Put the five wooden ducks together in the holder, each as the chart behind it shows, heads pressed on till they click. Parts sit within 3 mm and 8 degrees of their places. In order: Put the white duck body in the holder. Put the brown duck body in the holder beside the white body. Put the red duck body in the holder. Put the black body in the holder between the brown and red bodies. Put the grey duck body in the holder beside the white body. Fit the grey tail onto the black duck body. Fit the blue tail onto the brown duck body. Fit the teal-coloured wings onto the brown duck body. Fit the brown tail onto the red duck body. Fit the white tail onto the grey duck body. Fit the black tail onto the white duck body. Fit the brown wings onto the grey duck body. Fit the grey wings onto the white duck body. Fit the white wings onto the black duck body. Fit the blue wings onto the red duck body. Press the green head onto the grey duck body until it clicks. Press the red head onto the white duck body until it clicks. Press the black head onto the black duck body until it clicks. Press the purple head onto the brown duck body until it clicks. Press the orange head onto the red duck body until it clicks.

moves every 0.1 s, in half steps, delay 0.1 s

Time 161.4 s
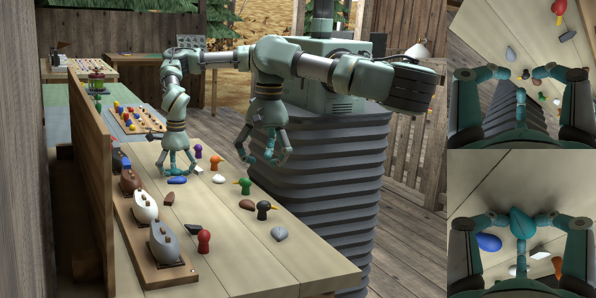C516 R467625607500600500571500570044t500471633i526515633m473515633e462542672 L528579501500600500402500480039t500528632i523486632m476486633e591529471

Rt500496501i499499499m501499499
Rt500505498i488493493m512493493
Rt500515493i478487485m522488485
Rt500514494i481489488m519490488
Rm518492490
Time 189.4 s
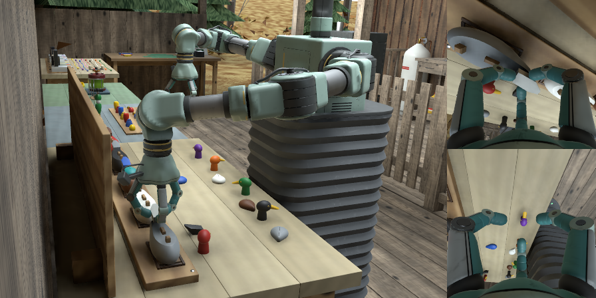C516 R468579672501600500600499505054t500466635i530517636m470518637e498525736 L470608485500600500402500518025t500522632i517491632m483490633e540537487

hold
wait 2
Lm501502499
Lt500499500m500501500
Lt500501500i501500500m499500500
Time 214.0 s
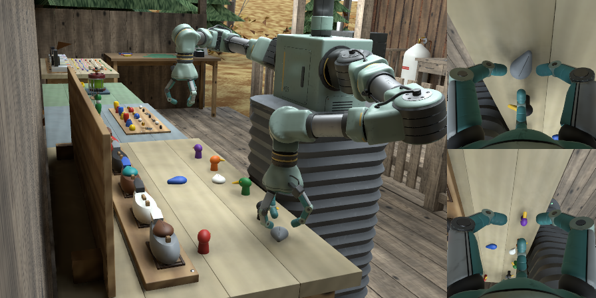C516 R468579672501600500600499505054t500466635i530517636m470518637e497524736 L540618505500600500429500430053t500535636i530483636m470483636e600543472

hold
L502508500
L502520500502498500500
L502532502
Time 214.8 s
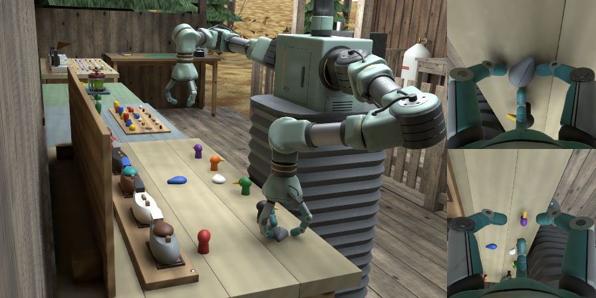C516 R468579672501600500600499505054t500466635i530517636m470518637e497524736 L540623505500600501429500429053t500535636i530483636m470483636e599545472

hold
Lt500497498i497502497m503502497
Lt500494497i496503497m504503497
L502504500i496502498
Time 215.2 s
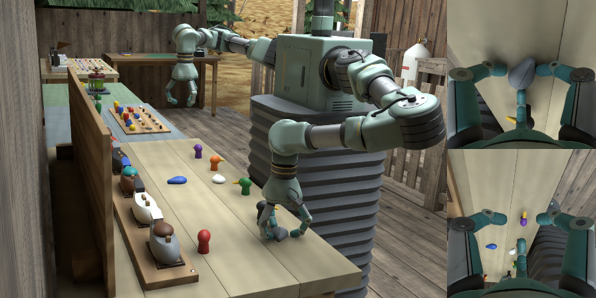C516 R468579672501600499600499505054t500466635i530517636m470518637e497524736 L540625505500600500429500429052t500534635i530483635m471483635e599545472

Li496502499m503502499
Li495503500m505503500
Lt500504502i499500500m501500500
Lt500494498i489506494m512506494
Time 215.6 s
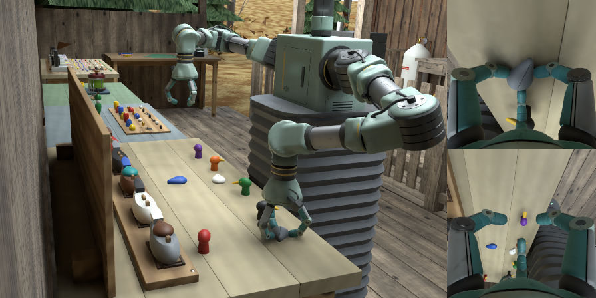C516 R468579672501600500600499505054t500466635i530517636m470518637e497524736 L540625505500600501429500429043t500530633i526486633m475486633e599546472

Lt500491497i487507492m513507492
Lt500494498i488506495m512506495
Lt500493496i489506496
hold
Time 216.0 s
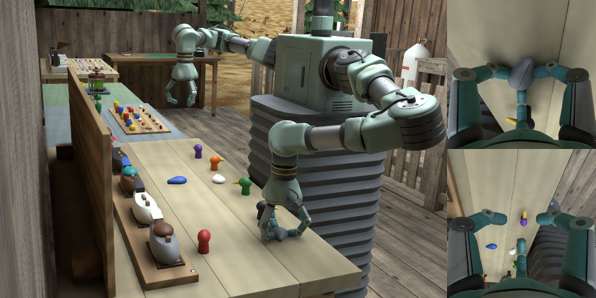C516 R468579672501600500600499505054t500466635i530517636m470518637e497524736 L540625505500600501429500429039t500529633i524487632m477488631e599546472

Lt500492496i488507495m511506495
Li487507494
Lt500491495i487508493m512506494
Li486508493m513506493
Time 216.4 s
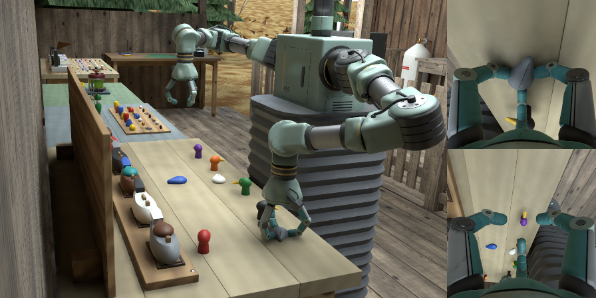C516 R468579672501600500600499505054t500466635i530517636m470518637e497524736 L540625505500600501429500429038t500529633i524487632m477488632e599546472

L502496500
L502486500t500490495i485509492m515507493
L502470500
L502452500t500489494i484511490m516507491
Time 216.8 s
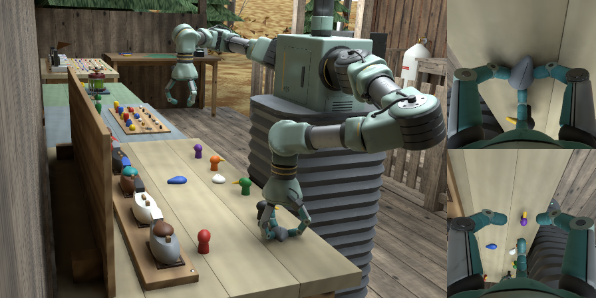C516 R468579672501600500600499505054t500466635i530517636m470518637e497524736 L540625505500600501429500429038t500529632i523486632m478489632e599545472

L500444502500502500500
L494446502500508500500t500488493i482511489m517506490
L478450504500522500500t500487493i481512488
L454452507500544500500m518507489
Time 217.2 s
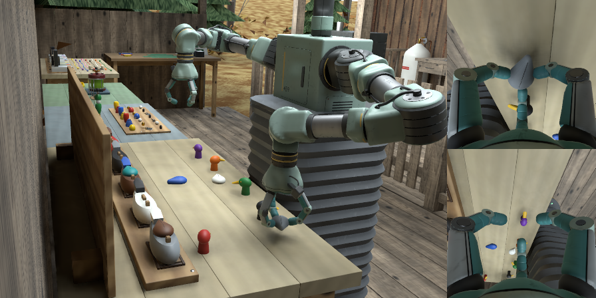C516 R468579672501600500600499505054t500466635i530517636m470518637e497524736 L539617505500600500428500431038t500528632i524487632m478489632e600543472

L428452511500570500500t500486492i480513487m519507488
L404454512500592500500e398488498
L388460514500606500500t500485492i479514486m520507487e380482504
L380466516500614500500t500485491i479514485m521508486e374478510
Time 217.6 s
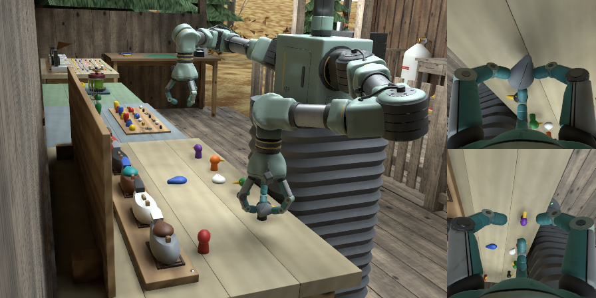C516 R468579672501600500600499505054t500466635i530517636m470518637e497524736 L528610507500600501407500462037t500528632i524487632m478489632e590542471

L376468518498620502500t500484491i478515484e372472518
L376470518498622502500m522508485
L376470518498622502500t500483490i477515483m522509485
L376470518500622502500i476515482m523509484
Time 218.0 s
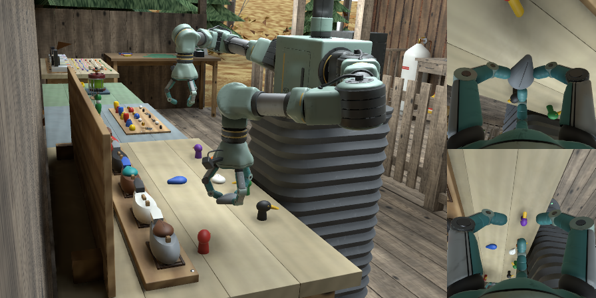C516 R468579672501600500600499505054t500466635i530517636m470518637e497525736 L508605510500600500403500526037t500528633i524487632m478489632e571538474

L376470518500622500500
L376470518500622502500t500482489i475516481m524509483
L376472516500622502500
L376472516500622502500t500481488i474517480m525510482
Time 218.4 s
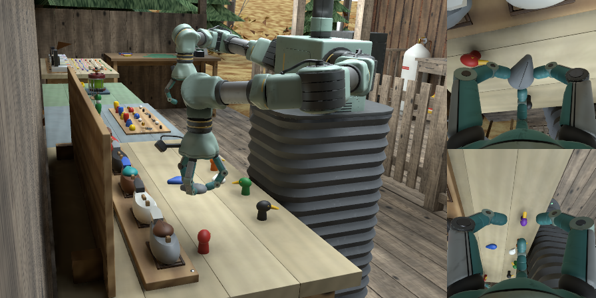C516 R468579672501600500600499505054t500466635i530517636m470518637e498525736 L490601512501600500433500575037t500528633i524487632m479489632e552532480

L378476516500618502500t500480488i473517479m525510481
L384482516498614502500
L398490514498602502500t500479487i472517477m526511480
L418500511498584502500
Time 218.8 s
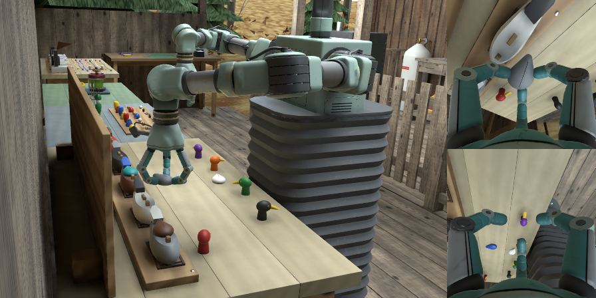C516 R468579672501600500600499505054t500466635i530517636m470518637e498525736 L468598515500600500499500600037t500528633i525487632m479489632e536527490

L442510507500562502500t500479486i471518476m527511479
L464518503500540502500
L482526502500522502500
L494534500
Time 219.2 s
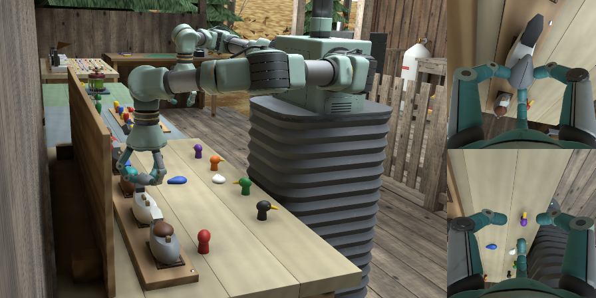C516 R468579672501600499600499505054t500466635i530517636m470518637e498525736 L458600516500600500532500595037t500528633i525487632m479489632e527527499

L500532500500504502500
hold
hold
hold
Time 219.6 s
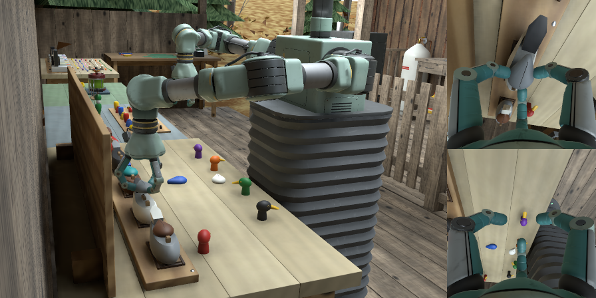C516 R468579672501600499600499505054t500466635i530517636m470518637e498525736 L457605517499600500535501594037t500528633i525487632m479489632e526531500

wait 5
L504496498
Lm527510480
hold
hold
L504500496504502498500
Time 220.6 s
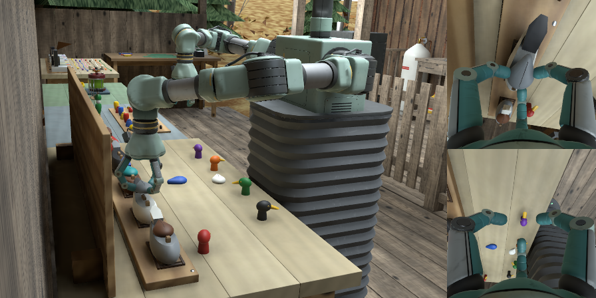C516 R468579672501600499600499505054t500466635i530517636m470518637e498525736 L458604516499600499535501594037t500528633i525487632m479489632e526531500

L504502494506504498500
L504510494506504498500
L504514496
L504518496
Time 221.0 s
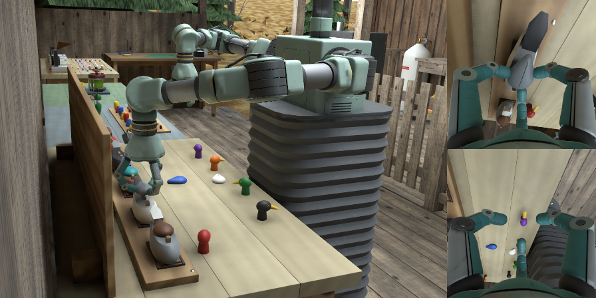C516 R468579672501600499600499505054t500466635i530517636m470518637e498525736 L458605516500600502537498593037t500528633i525487632m479489632e526532499

L504516498
L502514498
L502512500m526511481
L502510500
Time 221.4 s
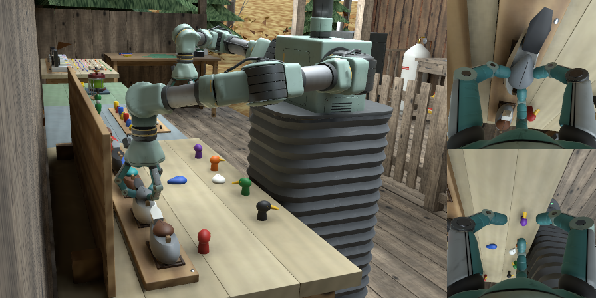C516 R468579672501600499600499505054t500466635i530517636m470518637e498525736 L458608516500600502537498593037t500528633i525487632m479489632e526533500

L504508500
hold
hold
hold
hold
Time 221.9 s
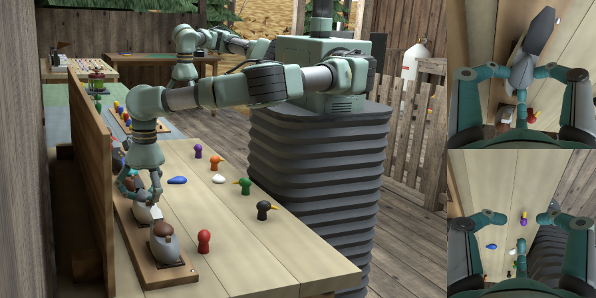C516 R468579672501600499600499505054t500466635i530517636m470518637e498525736 L458610516500600502537498593037t500528633i525487632m479489632e525534500

Lt500488493i483510490m514506492
Lt500501500i499500500m501500500
Lt500502500i501500500m499499500
Lt500503500i502499500m498498500
Lt500504500i503499500m497498500
